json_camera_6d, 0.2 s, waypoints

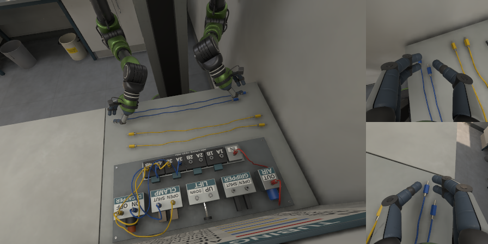R -309 -24 774, -70 44 56, -43 -89 17, 21, tips 0 -19 146, 12 18 147, -12 19 147. L 248 -149 746, 76 19 62, -7 98 -21, 21, tips 0 20 145, 12 -18 146, -12 -19 147. Base. Camera 707, -5 -48 -87
{"right": {"position": [-0.309, -0.024, 0.774], "rotation": [-0.572, 0.125, -0.811, -0.430, -0.887, 0.167], "gripper": 0.021, "thumb": [0.000, -0.019, 0.146], "index": [0.012, 0.018, 0.147], "middle": [-0.012, 0.019, 0.147]}, "left": {"position": [0.248, -0.149, 0.746], "rotation": [0.648, -0.111, -0.754, -0.075, 0.975, -0.207], "gripper": 0.021, "thumb": [0.000, 0.020, 0.145], "index": [0.012, -0.018, 0.146], "middle": [-0.012, -0.019, 0.147]}, "base": [0.000, 0.000, 0.000]}

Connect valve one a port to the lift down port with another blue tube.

{"right": {"position": [-0.309, -0.024, 0.774], "rotation": [-0.572, 0.125, -0.811, -0.430, -0.887, 0.166], "gripper": 0.021, "thumb": [0.000, -0.019, 0.146], "index": [0.012, 0.019, 0.147], "middle": [-0.012, 0.019, 0.147]}, "left": {"position": [0.250, -0.130, 0.788], "rotation": [0.641, -0.094, -0.762, -0.087, 0.977, -0.193], "gripper": 0.022, "thumb": [0.000, 0.020, 0.146], "index": [0.012, -0.019, 0.146], "middle": [-0.012, -0.019, 0.147]}, "base": [0.000, 0.000, 0.000]}
